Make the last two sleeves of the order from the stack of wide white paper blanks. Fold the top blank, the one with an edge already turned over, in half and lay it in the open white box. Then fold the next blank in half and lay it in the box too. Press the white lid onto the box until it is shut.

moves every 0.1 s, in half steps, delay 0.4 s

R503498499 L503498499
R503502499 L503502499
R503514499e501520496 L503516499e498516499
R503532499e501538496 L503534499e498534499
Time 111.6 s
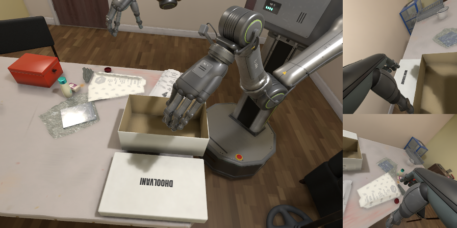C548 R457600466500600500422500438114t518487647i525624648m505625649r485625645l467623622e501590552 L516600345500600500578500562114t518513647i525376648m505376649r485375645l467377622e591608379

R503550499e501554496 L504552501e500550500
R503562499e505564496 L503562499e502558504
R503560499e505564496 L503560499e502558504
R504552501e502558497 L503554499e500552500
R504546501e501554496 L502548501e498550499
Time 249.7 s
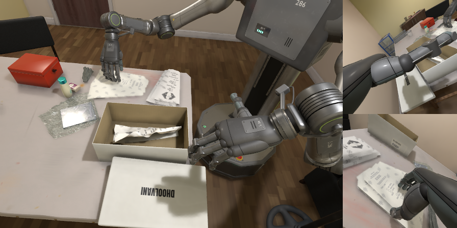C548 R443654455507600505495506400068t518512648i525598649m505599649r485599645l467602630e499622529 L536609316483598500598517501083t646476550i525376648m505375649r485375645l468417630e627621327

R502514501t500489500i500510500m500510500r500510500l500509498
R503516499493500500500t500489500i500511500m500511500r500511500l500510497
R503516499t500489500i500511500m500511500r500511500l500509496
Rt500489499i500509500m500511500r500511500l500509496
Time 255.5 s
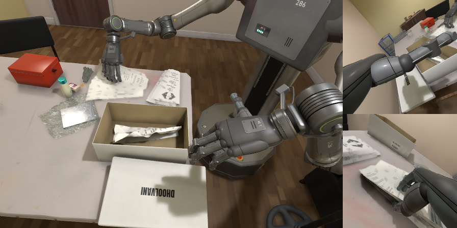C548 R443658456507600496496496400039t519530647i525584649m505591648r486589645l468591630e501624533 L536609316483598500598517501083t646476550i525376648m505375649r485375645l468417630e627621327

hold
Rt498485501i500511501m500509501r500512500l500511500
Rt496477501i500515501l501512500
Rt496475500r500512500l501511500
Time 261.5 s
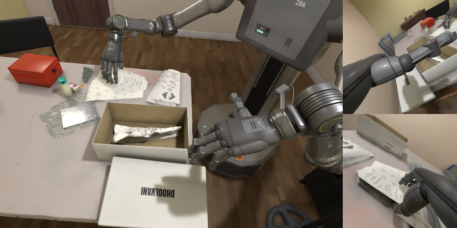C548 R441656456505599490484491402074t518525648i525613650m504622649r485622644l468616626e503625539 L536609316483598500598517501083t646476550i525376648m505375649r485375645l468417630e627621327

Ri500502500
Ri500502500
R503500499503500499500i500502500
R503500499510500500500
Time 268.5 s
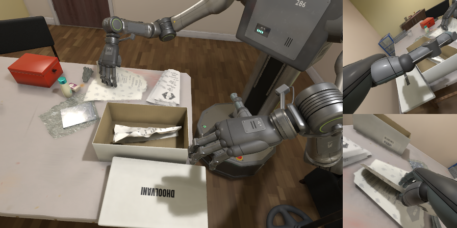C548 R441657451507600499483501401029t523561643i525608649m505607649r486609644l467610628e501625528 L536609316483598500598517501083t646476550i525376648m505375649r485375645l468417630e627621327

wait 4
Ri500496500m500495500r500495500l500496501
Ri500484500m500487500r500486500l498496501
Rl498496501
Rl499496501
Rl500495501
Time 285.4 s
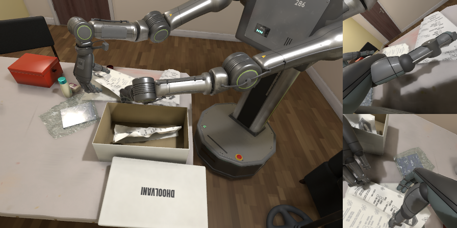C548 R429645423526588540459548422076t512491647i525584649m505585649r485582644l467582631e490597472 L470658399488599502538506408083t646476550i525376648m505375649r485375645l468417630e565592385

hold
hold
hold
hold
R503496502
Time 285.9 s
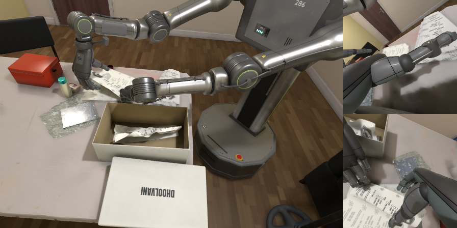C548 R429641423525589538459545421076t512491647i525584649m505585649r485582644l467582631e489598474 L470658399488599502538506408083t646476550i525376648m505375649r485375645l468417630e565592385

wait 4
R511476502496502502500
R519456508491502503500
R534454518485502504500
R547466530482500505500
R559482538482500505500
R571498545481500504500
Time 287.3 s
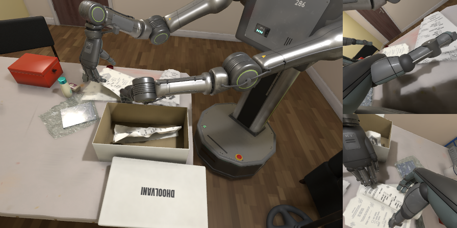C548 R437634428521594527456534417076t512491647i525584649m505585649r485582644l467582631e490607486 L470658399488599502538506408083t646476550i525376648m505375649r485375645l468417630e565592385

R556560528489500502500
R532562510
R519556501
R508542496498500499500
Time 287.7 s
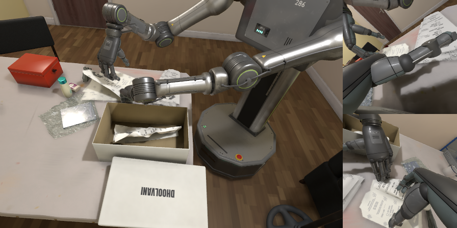C548 R451640437518597514454521413076t512491647i525584649m505585649r485582644l467582631e497622505 L470658399488599502538506408083t646476550i525376648m505375649r485375645l468417630e565592385

R503532495
R499526494
R499524494
R499518494
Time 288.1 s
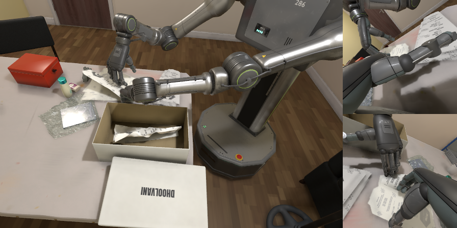C548 R456650439517598511455518413076t512491647i525584649m505585649r485582644l467582631e504631513 L470658399488599502538506408083t646476550i525376648m505375649r485375645l468417630e565592385

hold
hold
hold
hold
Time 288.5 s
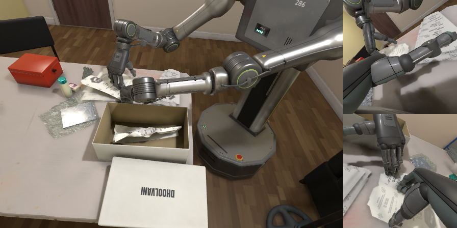C548 R456655438517598510455517413076t512491647i525584649m505585649r485582644l467582631e506634513 L470658399488599502538506408083t646476550i525376648m505375649r485375645l468417630e565592385

hold
hold
hold
hold
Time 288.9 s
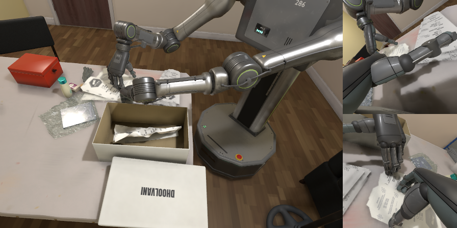C548 R456656438517598510455517413076t512491647i525584649m505585649r485582644l467582631e507634512 L470658399488599502538506408083t646476550i525376648m505375649r485375645l468417630e565592385

R501498498
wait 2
R502496501
R501484503
R497472508
R483468515
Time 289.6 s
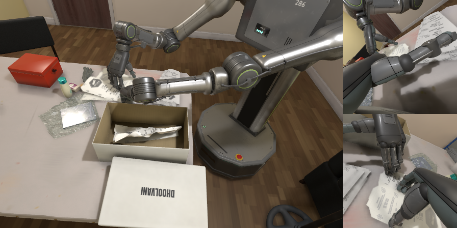C548 R455656437517598510455517413076t512491647i525584649m505585649r485582644l467582631e507634512 L470658399488599502538506408083t646476550i525376648m505375649r485375645l468417630e565592385

R466474525
R451486532
R446496533
R457506524
R473514515
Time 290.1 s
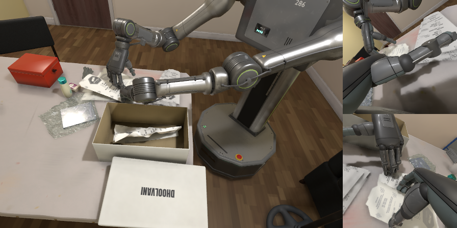C548 R454653438517598510455517413076t512491647i525584649m505585649r485582644l467582631e505632513 L470658399488599502538506408083t646476550i525376648m505375649r485375645l468417630e565592385

R488522507
R496522502
R498516499
R500504500
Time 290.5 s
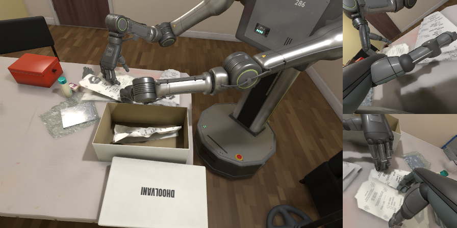C548 R446652444518598510455517413076t512491647i525584649m505585649r485582644l467582631e501627517 L470658399488599502538506408083t646476550i525376648m505375649r485375645l468417630e565592385

R499484502
R493468507
R473466518
R458476527
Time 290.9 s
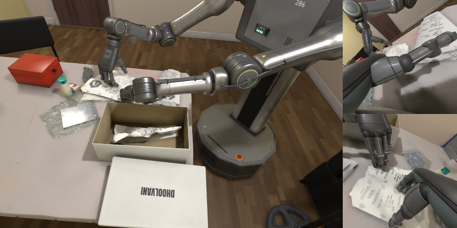C548 R444656445518598510455517413076t512491647i525584649m505585649r485582644l467582631e501628517 L470658399488599502538506408083t646476550i525376648m505375649r485375645l468417630e565592385

R455494527
R463510519
R478520511
R489524505
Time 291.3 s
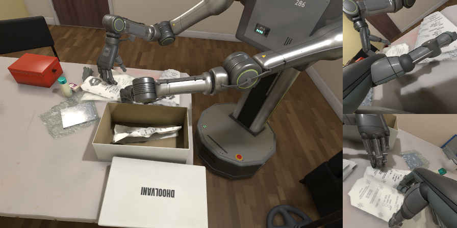C548 R442653446517598510455517413076t512491647i525584649m505585649r485582644l467582631e499625517 L470658399488599502538506408083t646476550i525376648m505375649r485375645l468417630e565592385

R497518501
R500506500
R499484502
R493468507
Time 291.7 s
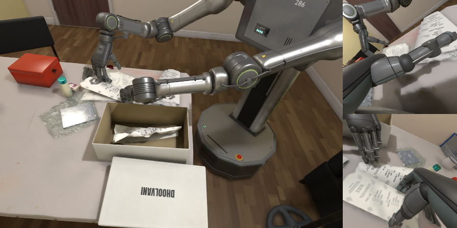C548 R434654449518598510455517413076t512491647i525584649m505585649r485582644l467582631e497622518 L470658399488599502538506408083t646476550i525376648m505375649r485375645l468417630e565592385

R476466518
R458476527
R456496526
R465510520
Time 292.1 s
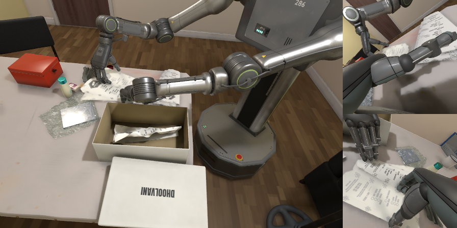C548 R434656450518598510455517413076t512491647i525584649m505585649r485582644l467582631e497622518 L470658399488599502538506408083t646476550i525376648m505375649r485375645l468417630e565592385

R482520509
R491522503
R497516501
R500508500
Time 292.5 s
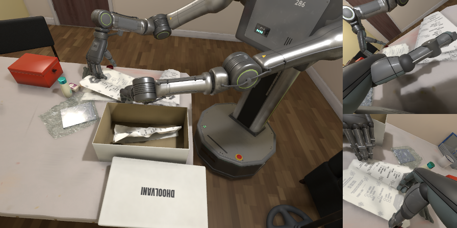C548 R427652453518598510455517413076t512491647i525584649m505585649r485582644l467582631e493617518 L470658399488599502538506408083t646476550i525376648m505375649r485375645l468417630e565592385

hold
hold
hold
hold
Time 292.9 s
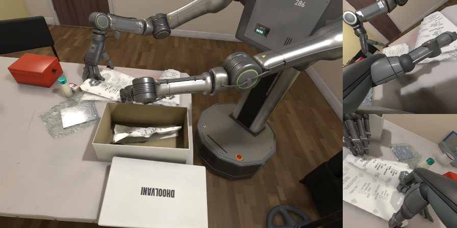C548 R424656455518598510455517413076t512491647i525584649m505585649r485582644l467582631e493617517 L470658399488599502538506408083t646476550i525376648m505375649r485375645l468417630e565592385

hold
hold
hold
R508480498
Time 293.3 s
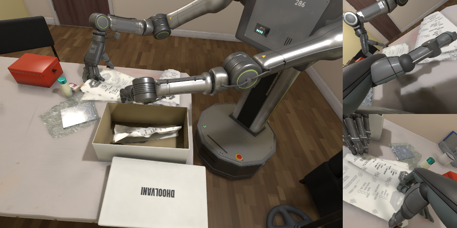C548 R424656455517598510455517413076t512491647i525584649m505585649r485582644l467582631e493617517 L470658399488599502538506408083t646476550i525376648m505375649r485375645l468417630e565592385

R517464497
R539460485
R565468472
R590480457
R601488450
R588496456
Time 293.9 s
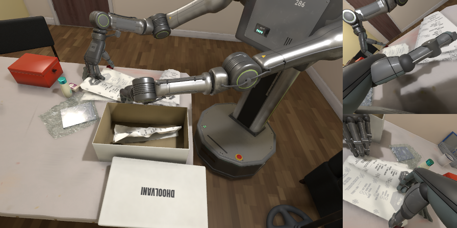C548 R426653454517598510454517413076t512491647i525584649m505585649r485582644l467582631e493617518 L470658399488599502538506408083t646476550i525376648m505375649r485375645l468417630e565592385

R568506467
R539514478
R522524486
R510526490
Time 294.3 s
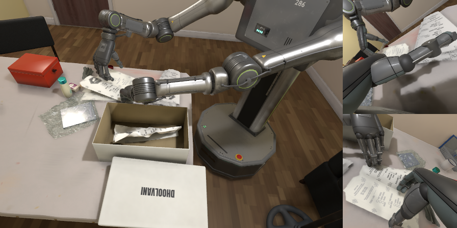C548 R440650447517598510454517413076t512491647i525584649m505585649r485582644l467582631e497622519 L470658399488599502538506408083t646476550i525376648m505375649r485375645l468417630e565592385

R507526490
R504516493
R504506498
R504486501
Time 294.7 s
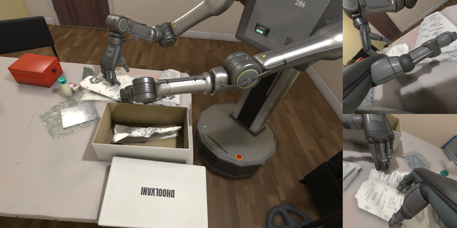C548 R447653443517598510454517413076t512491647i525584649m505585649r485582644l467582631e501628517 L470658399488599502538506408083t646476550i525376648m505375649r485375645l468417630e565592385

R510470500
R521462495499500502500
R537464489
R558476479495500504500
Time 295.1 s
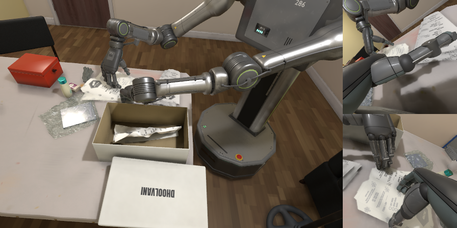C548 R447656442517598510455517413076t512491647i525584649m505585649r485582644l467582631e503630515 L470658399488599502538506408083t646476550i525376648m505375649r485375645l468417630e565592385

R572488472493500503500
R568502471493500503500
R552510477
R530518484
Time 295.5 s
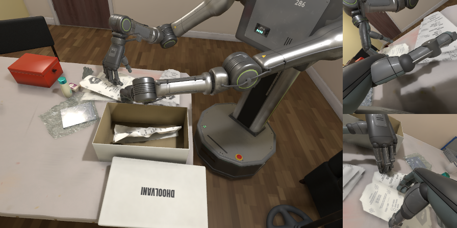C548 R451650441516598510454516413076t512491647i525584649m505585649r485582644l467582631e502629516 L470658399488599502538506408083t646476550i525376648m505375649r485375645l468417630e565592385

R516524491
R507526493
R504524493
R503516495
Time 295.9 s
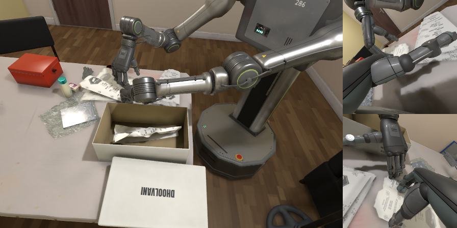C548 R462651436515599506454512412076t512491647i525584649m505585649r485582644l467582631e508635515 L470658399488599502538506408083t646476550i525376648m505375649r485375645l468417630e565592385

hold
hold
hold
hold
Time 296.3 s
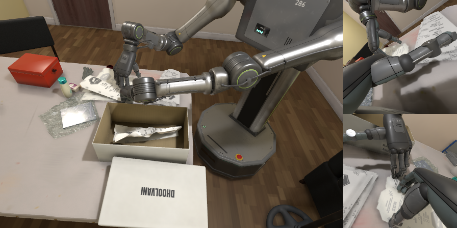C548 R463656435515599506454513412076t512491647i525584649m505585649r485582644l467582631e511638513 L470658399488599502538506408083t646476550i525376648m505375649r485375645l468417630e565592385

L509474504
L511452505
L513430506502500501500
L515418503
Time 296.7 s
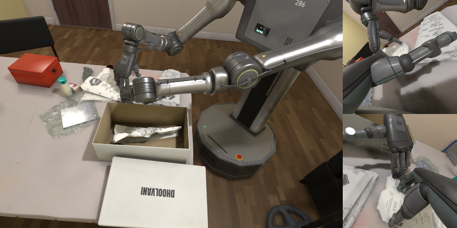C548 R463656435515599506454513412076t512491647i525584649m505585649r485582644l467582631e511639513 L470658399488599502538506408083t646476550i525376648m505375649r485375645l468417630e565592385

L518404498503496499500
L527394489503492499500
L536390469504486501500
R503496499 L546394447504480501500
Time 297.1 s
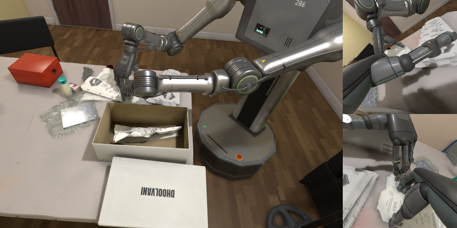C548 R463656435515599506454513412076t512491647i525584649m505585649r485582644l467582631e511639513 L471650400487599502538507408083t646476550i525376648m505375649r485375645l468417630e567597385

R504486501 L556410422506474499500
R507472500 L561426406506470499500
R517466497 L565438394507468497500
R527468492 L567444391507468497500
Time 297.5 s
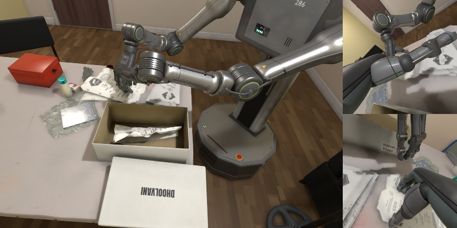C548 R463656435515599506454513412076t512491647i525584649m505585649r485582644l467582631e511639513 L475632397486599503543509410083t646476550i525376648m505375649r485375645l468417630e569602384

R536482486 L568446389507468497500
R538496483 L568448389506466499500
R530510484 L570454390506466499500
R518518488 L575462394506464499500
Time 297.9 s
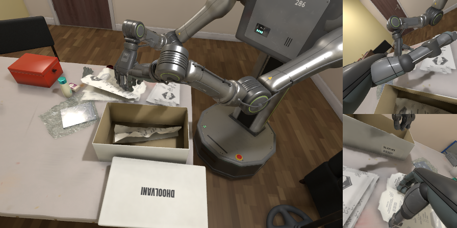C548 R464653435515599506454513412076t512491647i525584649m505585649r485582644l467582631e510638513 L485619381486599504559512420083t646476550i525376648m505375649r485375645l468417630e575608374

R508522491 L580472397506460499500
R504524493 L585484400506456499500
R503516495 L587492400504454501500
L591498402504454501500
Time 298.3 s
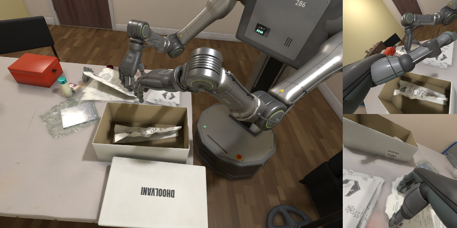C548 R470652432515599506454513412076t512491647i525584649m505585649r485582644l467582631e513640510 L497611362485599505574514434083t646476550i525376648m505375649r485375645l468417630e584611360

R500486500 L592500403504454501500
R498468503 L591500405503454499500
R497452505 L591500405503454499500
R491446506 L588500405503456499500
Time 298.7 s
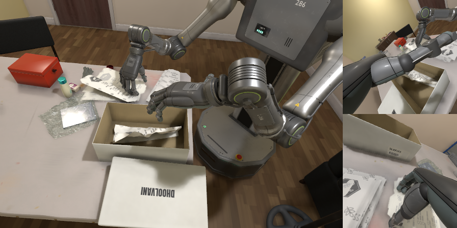C548 R470656431515599506454513412076t512491647i525584649m505585649r485582644l467582631e516642509 L511608344484599504588516456083t646476550i525376648m505375649r485375645l468417630e596616346

R478444507503500499500 L578502417504462501500
R463442504508500498500 L563500436503470499500
R443446505514498497500 L539500461502480501500
R428448502517498497500 L518498484500490500500
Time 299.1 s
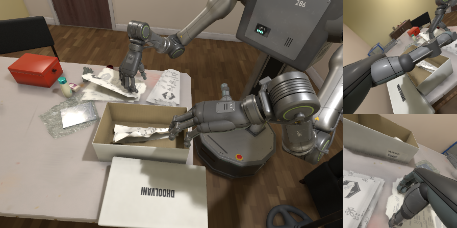C548 R470651431515599506454513412076t512491647i525584649m505585649r485582644l467582631e513640509 L526608327483598501597517483083t646476550i525376648m505375649r485375645l468417630e613620335

R420450504519498496500
R420450504519500496500 L502498501
R430456503517500497500
R445462503513500499500
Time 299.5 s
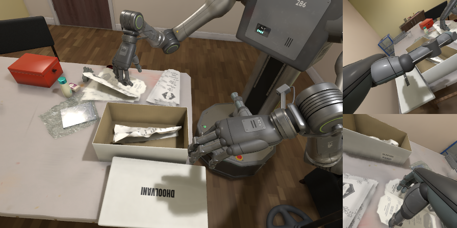C548 R462642432516598512455518413076t512491647i525584649m505585649r485582644l467582631e505633507 L536609316482598500598518500083t646476550i525376648m505375649r485375645l468417630e627621327

R466476504
hold
R497494501502500501500
hold
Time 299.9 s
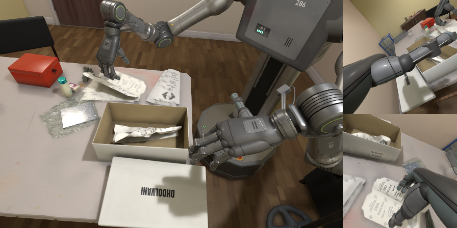C548 R449634433519596522456529415076t512491647i525584649m505585649r485582644l467582631e495620499 L536609316482598500598518501083t646476550i525376648m505375649r485375645l468417630e627621327

R503498499
hold
hold
hold
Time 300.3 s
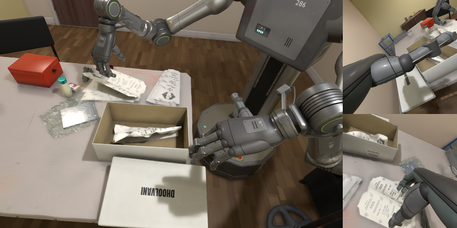C548 R446632433519595525456531416076t512491647i525584649m505585649r485582644l467582631e493615497 L536609316482598500598518501083t646476550i525376648m505375649r485375645l468417630e627621327

R501500503 L500500500
hold
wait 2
L502498501
hold
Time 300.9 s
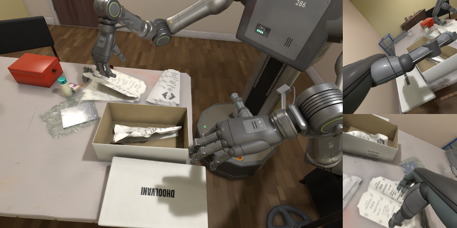C548 R446632433519595525456531416076t512491647i525584649m505585649r485582644l467582631e493615496 L536609316482598500598518501083t646476550i525376648m505375649r485375645l468417630e627621327

hold
R517508500499500502500
R536522498495500504500
R554538495492500504500
R565546496491498506500
R572552493491498506500
R575554493491500506500
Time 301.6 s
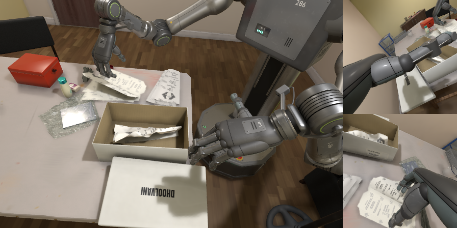C548 R447633433518595525456530416076t512491647i525584649m505585649r485582644l467582631e493616497 L536609316482598500598518501083t646476550i525376648m505375649r485375645l468417630e627621327

R572554493489500505500
R568552493489500505500
R552544494492500504500
R533536494
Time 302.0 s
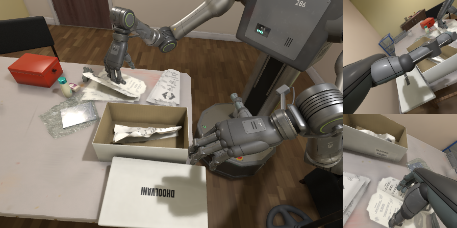C548 R457642432514597520455524414076t512491647i525584649m505585649r485582644l467582631e501627500 L536609316482598500598518501083t646476550i525376648m505375649r485375645l468417630e627621327

R513530495
R503528495
R498524496496500495500
R497516498493502488500
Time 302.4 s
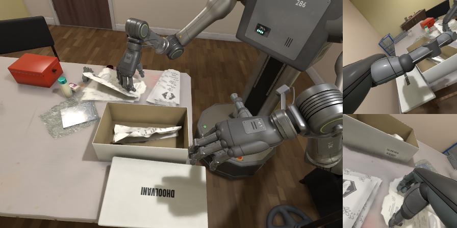C548 R468651431511598514454518413076t512491647i525584649m505585649r485582644l467582631e511638503 L536609316482598500598518501083t646476550i525376648m505375649r485375645l468417630e627621327

R493508503489504481500
R492500504489506478500
R494496505490504483500
R498494503494502491500
